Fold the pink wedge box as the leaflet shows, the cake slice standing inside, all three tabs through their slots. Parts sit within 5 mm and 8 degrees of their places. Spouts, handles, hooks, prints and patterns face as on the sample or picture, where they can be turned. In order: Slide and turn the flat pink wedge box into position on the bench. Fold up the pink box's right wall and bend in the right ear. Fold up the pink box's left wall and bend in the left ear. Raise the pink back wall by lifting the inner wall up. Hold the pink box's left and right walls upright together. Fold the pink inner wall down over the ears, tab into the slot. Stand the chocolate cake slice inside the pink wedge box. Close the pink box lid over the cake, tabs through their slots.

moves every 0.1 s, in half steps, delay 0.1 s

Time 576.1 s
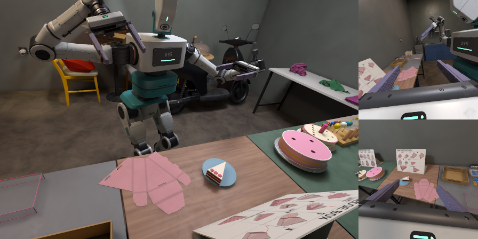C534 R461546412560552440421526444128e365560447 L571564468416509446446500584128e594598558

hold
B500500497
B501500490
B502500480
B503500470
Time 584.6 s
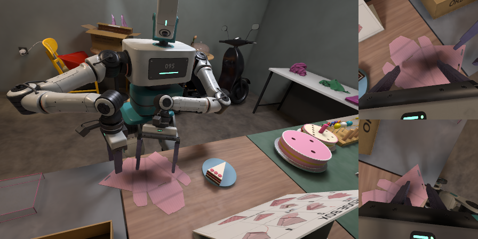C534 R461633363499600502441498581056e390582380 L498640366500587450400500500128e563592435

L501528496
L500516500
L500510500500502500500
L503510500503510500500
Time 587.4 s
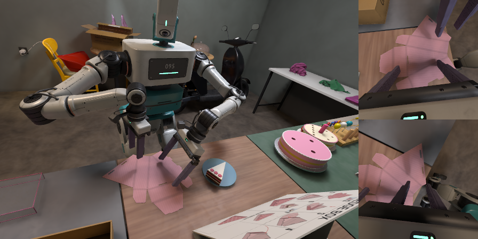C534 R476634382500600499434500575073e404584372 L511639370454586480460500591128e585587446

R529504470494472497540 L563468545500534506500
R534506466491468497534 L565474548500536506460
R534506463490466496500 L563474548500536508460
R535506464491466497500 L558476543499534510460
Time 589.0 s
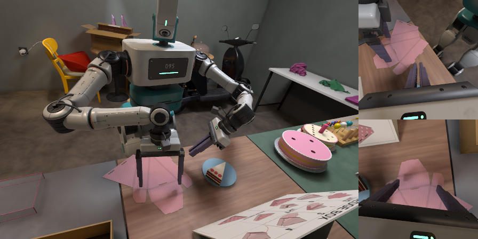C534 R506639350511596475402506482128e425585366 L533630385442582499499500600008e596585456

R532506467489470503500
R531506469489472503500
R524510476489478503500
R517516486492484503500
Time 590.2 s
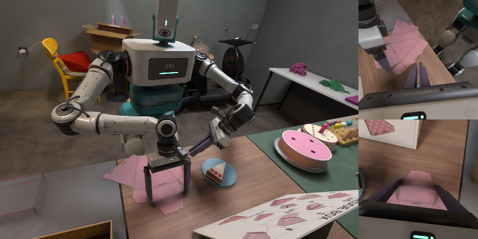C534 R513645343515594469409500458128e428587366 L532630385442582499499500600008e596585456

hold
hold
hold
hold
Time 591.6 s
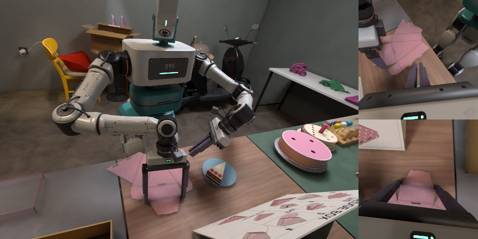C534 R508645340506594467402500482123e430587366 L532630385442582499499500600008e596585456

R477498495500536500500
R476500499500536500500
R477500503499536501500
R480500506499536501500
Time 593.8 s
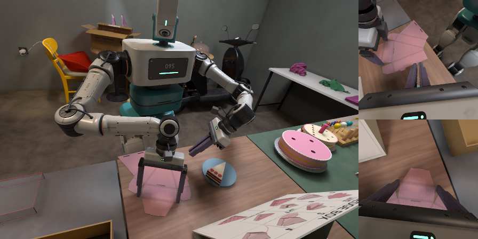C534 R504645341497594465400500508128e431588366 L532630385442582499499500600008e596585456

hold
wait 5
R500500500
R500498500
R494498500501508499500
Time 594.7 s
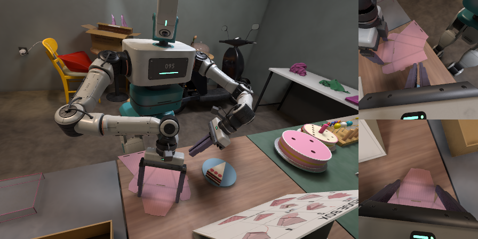C534 R504645342497594466400500508123e431588366 L533630385442582499499500600008e596585456

R490498501501518499500
R486500503500526500500
R486500506499530501500
R486500509500532500500
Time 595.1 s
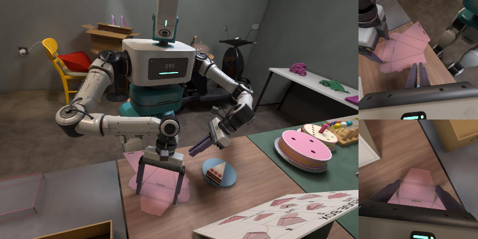C534 R501645342491594467404500526123e432589366 L533630385442582499499500600008e596585456

R487500510501532501500e511492497
R490500510501528501500e514482494
R493498510500526500500e511480494
R494500509500518500500e507486496
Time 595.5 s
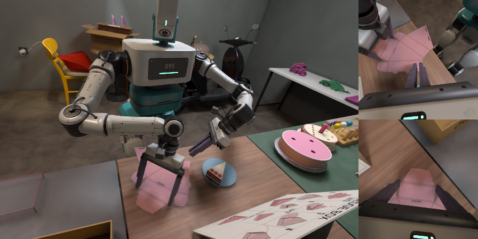C534 R499645345484594470412500547123e434586365 L533630385442582499499500600008e596585456

R499500504500510500500e506490497
R500500503500506500500e503490497
Re501496499
hold
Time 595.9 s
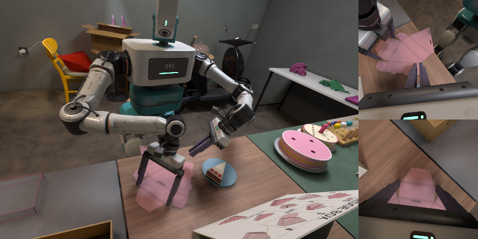C534 R498645345482594470415500552123e435584365 L532630385442582499499500600008e596585456

hold
R500500500500500500510
hold
hold
hold
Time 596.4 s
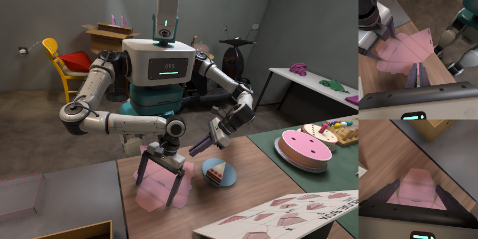C534 R498645345482594470415500552128e435584365 L532630385442582499499500600008e596585456

R500498500
R500488500e501482496
R501476499e501468493
R500482500e500474494
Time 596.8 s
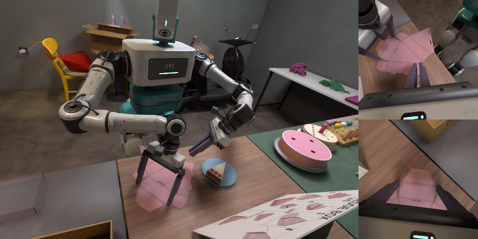C534 R498643345482594470415500552128e435583365 L532630385442582499499500600008e596585456

Re499492499
R500500500
hold
R499498501500500500460 L499502499
R489490509501500499460e489486497 L491504486
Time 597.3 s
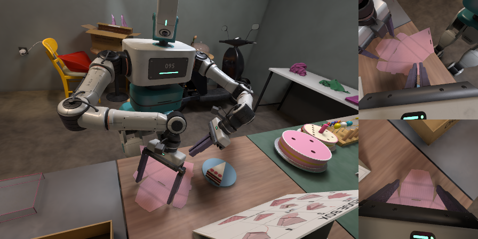C534 R498641345482594470415500552128e435580364 L532630385442582499499500600008e596585456

R478482523503504497460e473476496 L481508470
R464488548508514491500e453486499 L468516449
R452500574517522486500 L458522431
R448506584520526483500 L453524423
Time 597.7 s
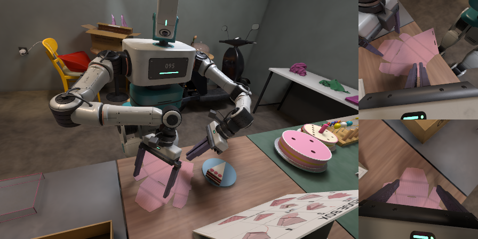C534 R494639351484595474417502556128e429577364 L528632379442582499499500600008e591585450

R448506587520526486500 L451524421
R450506585520526489460 L456526425
R453506582520526489460 L461526431
R458512574520524489469 L473530454
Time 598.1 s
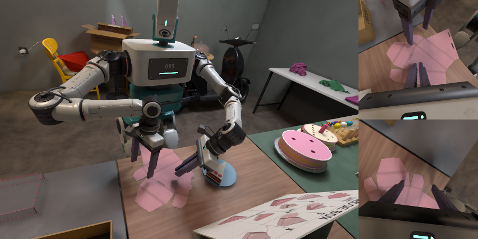C534 R483640370493599489430503571087e413579367 L518638362442581500499499600008e572583436

R465520561517520491500 L486536477
R480526537510512496500 L499536490
R496528510506504500500 L501528496
R501520499 L501524499
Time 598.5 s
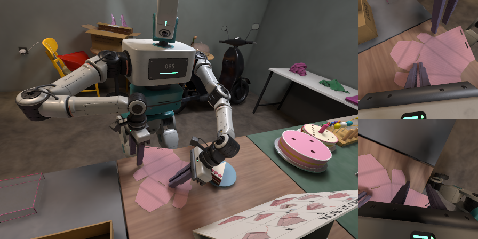C534 R475645383499600501441499581056e402581372 L514644356442581500499500600008e559583431

hold
hold
R506504491
R508502486
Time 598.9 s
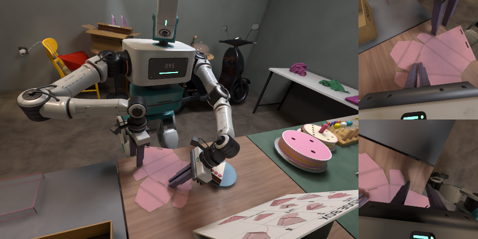C534 R476646383498600501441498581056e402582372 L514644356441581499499500600008e559583431

R510502484
R507500490503500497500
R506496491508502489500
R508490489514500480500
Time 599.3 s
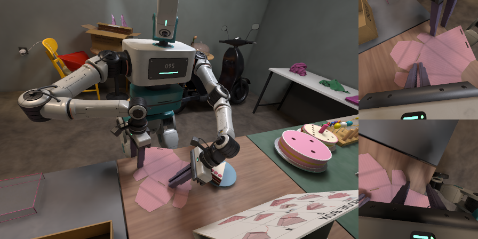C534 R477646381499600502441497581055e403582372 L514644356441581499499500600008e559583431

R510482484517494477500
R511478480513490479500
R513478476504490484500e484480507
R517476474499492493500
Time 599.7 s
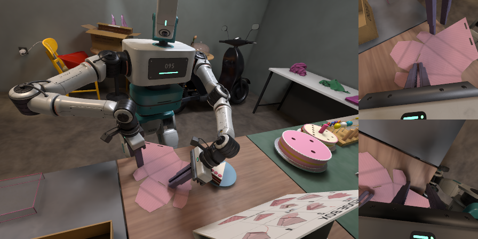C534 R477643380512598515438496578055e394579376 L514644356442581499499501600008e559583431

R520476472
R522480472
R525484469497502497500
R528490466499504499500
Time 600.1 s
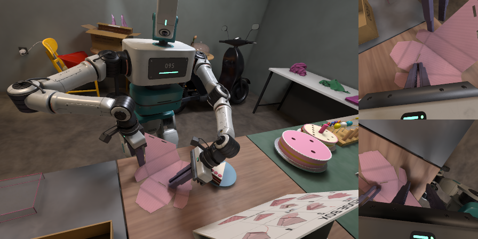C534 R480636376514598515435497576054e397577374 L514644356442581498499501600008e559583431

R528502466500506500500
R525504469500506500500
R521510473
R518514476
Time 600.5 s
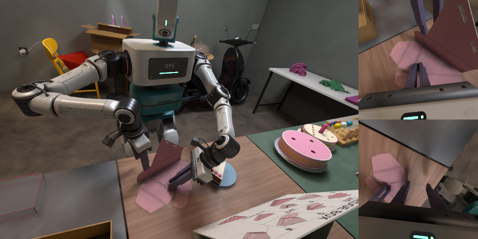C534 R485636370515598515437498578056e401578372 L514644356442581499499501600008e559583431

R515516479
R511516483
R507512490
hold
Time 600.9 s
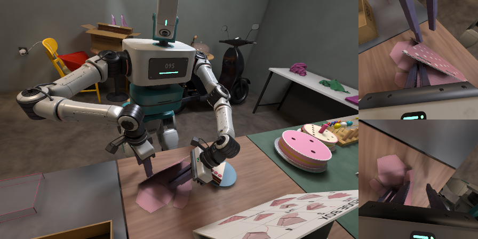C534 R488638366515598514437498578056e405579370 L514644356442581499499501600008e559583431

hold
hold
hold
hold
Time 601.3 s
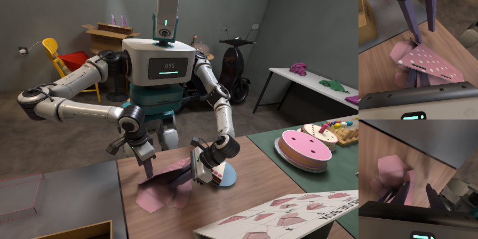C534 R488639366515598514437498578056e405579370 L514644356442581499499501600008e559583431

hold
R477510509499498504500
R453516519497496509500
R442512516499496510500
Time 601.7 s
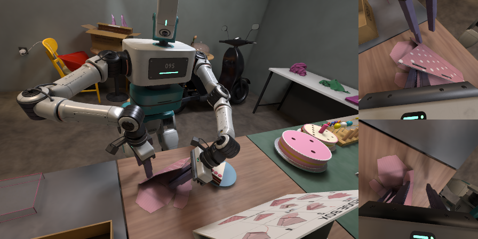C534 R487639367514598514437498578056e404579371 L514644356442581499499501600008e559583431

R446504503500498508500
R473502479494500500500
R505504458490502493500
R532506459496502487500
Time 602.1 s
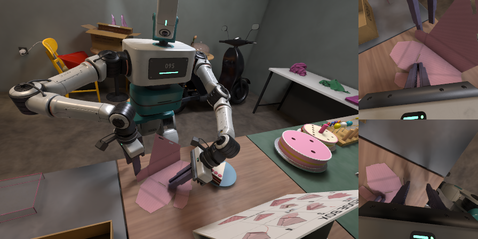C534 R477641366511599510436499577056e396578374 L514644356442581499499501600008e559583431

R549504473503500483500
R552502495508500483500
R550502515513500487500
R541502529513500490500
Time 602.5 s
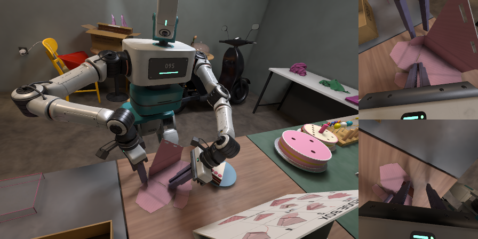C534 R487641362522597512437504577056e400580373 L514644356442581499499500600008e559583431

R534502534513498493500
R524500535513498493500
R514500531511500491500
R500502506507500496500
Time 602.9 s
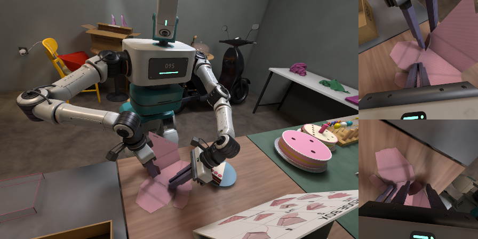C534 R493641370527594522436501577056e401582372 L514644356442581499499500600008e559583431

R489502477500500503500
R473502459494500509500
R461500454490500513500 L499520501
R454494455489500514500 L499500501
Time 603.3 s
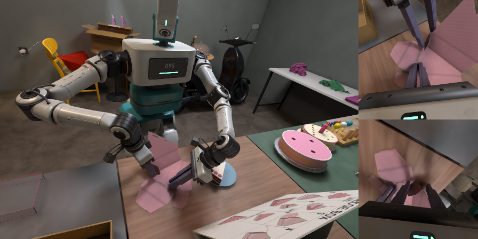C534 R490641366526594521436500577056e401581372 L514644356442581499499501600008e559583431

R456486456487498513500 L497482500501498499500
R488480446486490511500e523482486 L492478503500490497500
R526478436486480509500 L487488510500482497500
R557482433489472506500 L485502516500474497500
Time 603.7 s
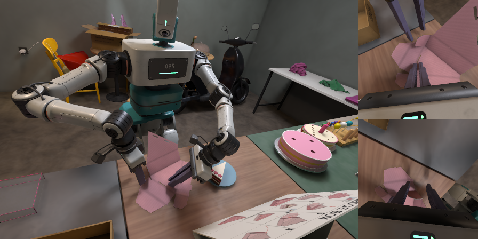C534 R483638356516598513434501575056e402578371 L513641356443582497495500600008e563582432

R573488437490470504500 L479502516500470497500
R583494453490470504500 L478502517501468499500
R592500470489468503500 L478500517500468500500
R599506491490470501500 L476502519499468501500
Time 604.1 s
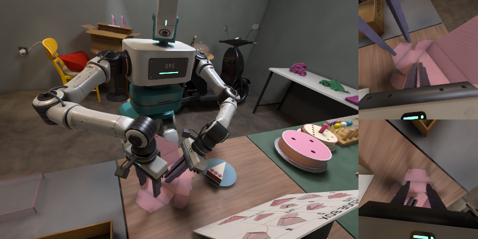C534 R498635342510599509419503558056e422577365 L509641359447584485474500596008e575586438

R599512508490470501500 L476502519499468501500
R599516516490470501500 L479502516499470501500
R599516516492472503500 L480502514499474504500
R598516518493472504500 L486512511499482504500
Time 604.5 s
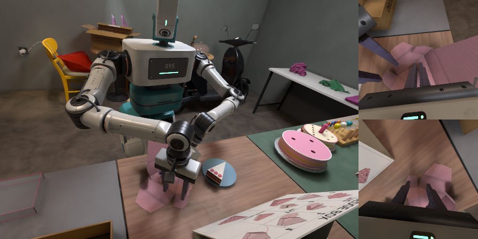C534 R522638343506600504406504535056e451576365 L504642363453583470449502586008e582588443

R593518519492472503500 L493520507500490503500
R579522516493476501500 L497522503500496500500
R559528511496482501500 L500522500
R530532504497490500500 L500524500
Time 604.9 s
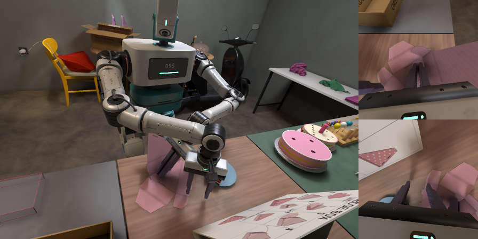C534 R541642346502600500401502515056e471576372 L502644365453582465443502582008e583590445

R506530500
R496518499
hold
hold
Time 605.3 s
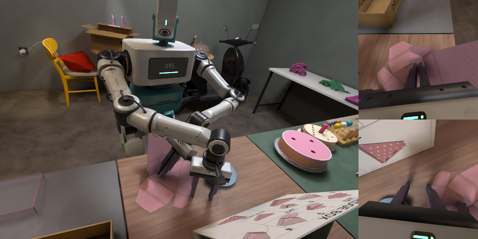C534 R543646347502600499401502513056e471578372 L502644365453581465443502582008e583590445

R493504499
R487502499501502499500
R486502497
R490500499503502500500
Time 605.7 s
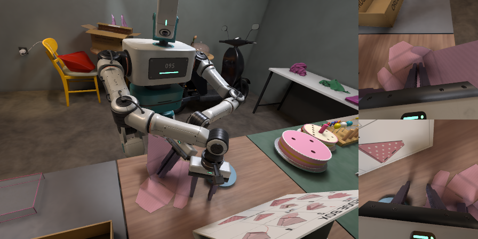C534 R542646347502600499401502513056e469578371 L502644365453581465443502582008e583590445

R490496499514500500500
R489490500525500497500
R484486499528506497500
R479484499524510501500
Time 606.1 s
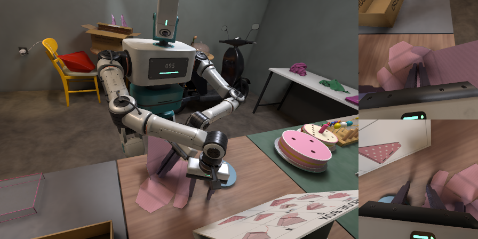C534 R541644347506599511401504515055e469577371 L502644365453581465443502582008e583590445

R476482499516510504500
R475482500507508504500
R470484502
R466486503
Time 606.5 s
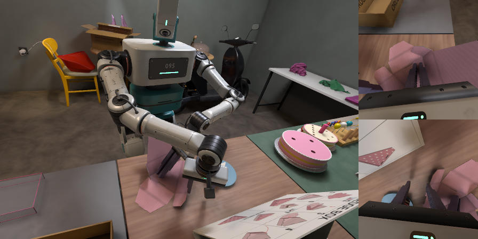C534 R539640347508598519402504522054e468576370 L502644365453581465443502582008e583590445

R462490505501500504500
R460496506501498504500
R462502505501496501500
R465506505
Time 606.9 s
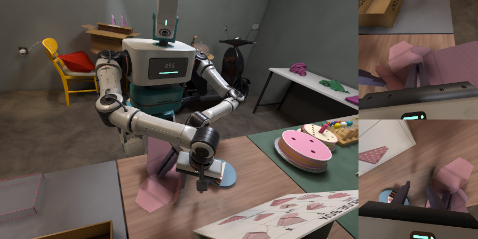C534 R532636348506598519402502521056e460576367 L502644365453581465443502582008e583590445

R468510504500498500500
R472514503
R477518503
R486518497
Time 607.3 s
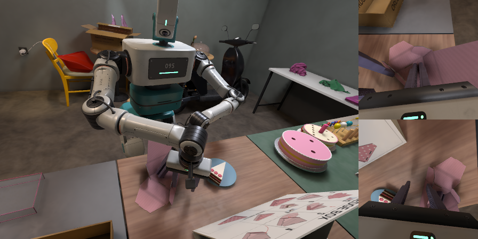C534 R525637350506598519402502519056e452578365 L502644365453581465443502582008e583590445

R511518469499500499500
R535516439493500499500
R543510436490500499500
R532502445490500499500
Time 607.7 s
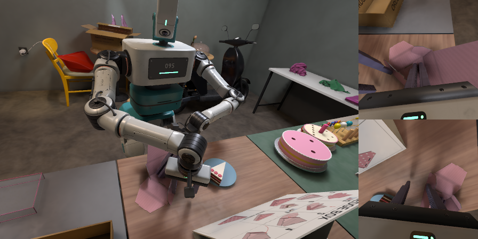C534 R528641342506598516402503519056e459577367 L502644365453581465443502582008e583590445

R497500463496500504500
R465504482500498511500
R452506506509498511500
R455504526516500507500
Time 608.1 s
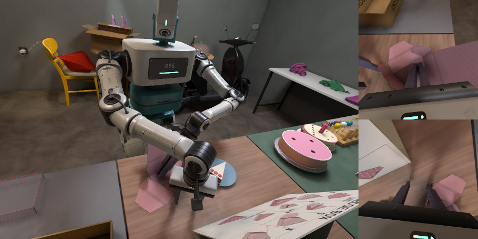C534 R526641336502599514402500519056e463575368 L502644365453581465443502582008e583590445

R472502540518500501500
R492500548518500496500
R506502551516500493500
R514502545514502494500
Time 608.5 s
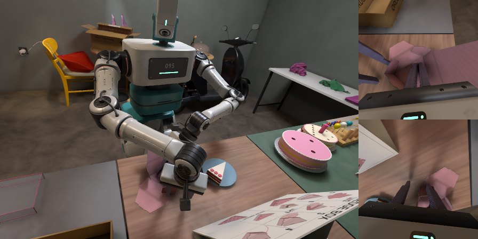C534 R520641344502596526402497518056e456578366 L502644365453581465443502582008e583590445

R522500538514502494500
R523500528513500493500
R516502515507500496500
hold
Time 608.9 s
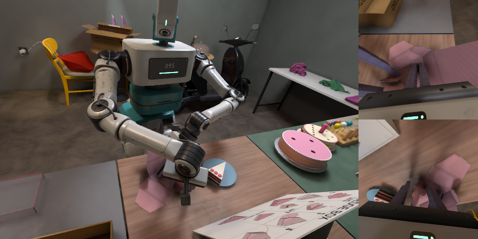C534 R524641353506593535402500519056e455581367 L502644365453581465443502582008e583590445

hold
hold
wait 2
R499504496
hold
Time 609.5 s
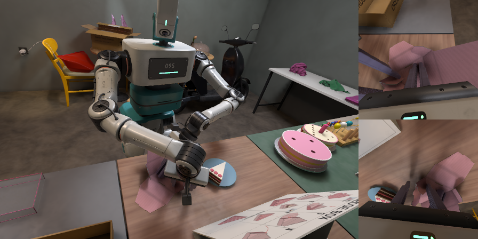C534 R525641353507593536402500519056e456581367 L502644365453581465443502582008e583590445

hold
hold
R490502485
R481502468497500500500
R480502455490500501500
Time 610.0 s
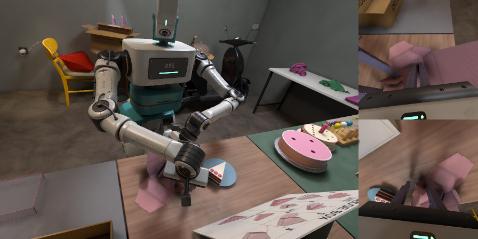C534 R524641352507593536402500519056e455581367 L502644365453581465443502582008e583590445

R483500444483500503500
R487494436482500504500
R490488439483498503500 L501520501
R483486455483488500500 L501502501
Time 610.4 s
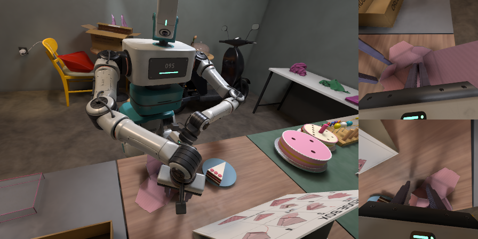C534 R520641340505596526402500519056e455577366 L502644365453581465443502582008e583590445

R469490469484476499500 L503482503503498497500
R463492483489468494500 L511480506501488499500
R463496495491466494500 L523490511499478501500
R463498497494466497500 L531500514499470501500
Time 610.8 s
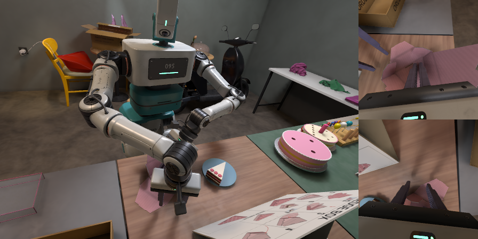C534 R514638333503599516400503503056e449575364 L503641365455582465440502580008e584588445

R463498497494466497500 L535502518500466503500
R462498499494468497500 L537502520499466504500
R462498499494468497500 L534504517496468504500
R463498497494466497500 L524512513496476504500
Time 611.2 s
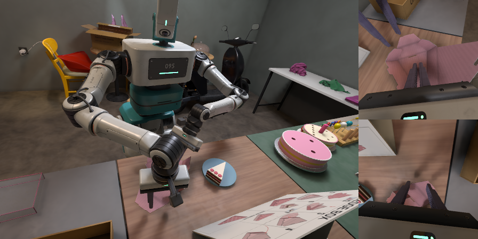C534 R504637333502599511404505474056e437575363 L512641369465580452420501560008e592591453

R465500496496466499500 L514520508499484504500
R466502492496466499500 L507524504
R469504489494466500500 L501524501500498500500
R470506485494466500500 L501524501
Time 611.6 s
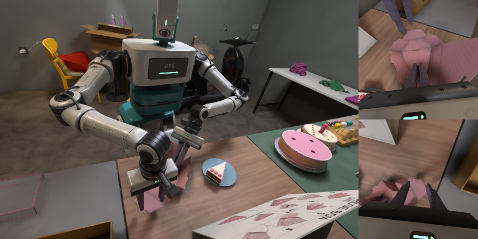C534 R497637332501600507413505452056e431575363 L514644371467578447414500552008e593593456

R472510480494466500500
R474510478494466500500
R476510473496466501500
R477512472496466501500
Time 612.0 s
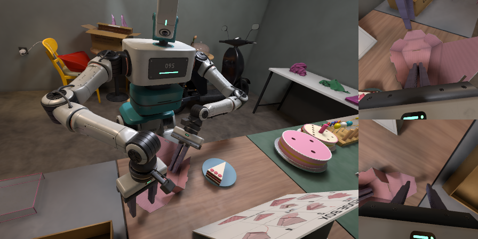C534 R491638328500600503429502430056e426575364 L514644371468577446414500551008e593594457

R480514472494468500500
R481522476496472501500
R487528482497476500500
R494530492
